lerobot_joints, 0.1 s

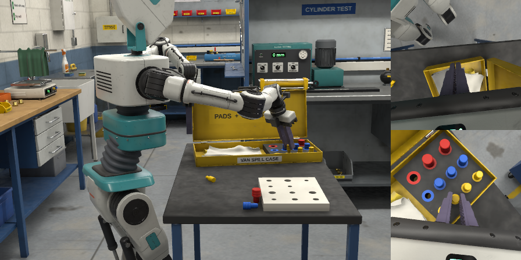R joints 73 37 -77 81 -117 70 34, 641 -208 67, 41 8 -91, 18 -98 0, 18. L joints 109 21 -105 123 101 -73 69, 309 45 125, 0 0 -100, 49 87 0, 3. Torso joints 369. Base. Camera -621 -1687 576, 47 85 -22, 87 -49 -3
{"right_j1.pos": 73.2, "right_j2.pos": 37.5, "right_j3.pos": -76.8, "right_j4.pos": 81.0, "right_j5.pos": -117.1, "right_j6.pos": 69.5, "right_j7.pos": 33.7, "right_grip.pos": 14, "left_j1.pos": 109.1, "left_j2.pos": 21.1, "left_j3.pos": -105.5, "left_j4.pos": 123.3, "left_j5.pos": 100.8, "left_j6.pos": -73.4, "left_j7.pos": 68.6, "left_grip.pos": 2, "t1.pos": 369.2, "forward.pos": 0.0, "left.pos": 0.0, "turn_left.pos": 0.0}

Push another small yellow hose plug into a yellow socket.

{"right_j1.pos": 72.3, "right_j2.pos": 37.3, "right_j3.pos": -77.1, "right_j4.pos": 80.7, "right_j5.pos": -117.7, "right_j6.pos": 68.5, "right_j7.pos": 33.8, "right_grip.pos": 0, "left_j1.pos": 109.1, "left_j2.pos": 21.1, "left_j3.pos": -105.5, "left_j4.pos": 123.3, "left_j5.pos": 100.8, "left_j6.pos": -73.4, "left_j7.pos": 68.6, "left_grip.pos": 5, "t1.pos": 369.2, "forward.pos": -0.1, "left.pos": 0.1, "turn_left.pos": 0.0}
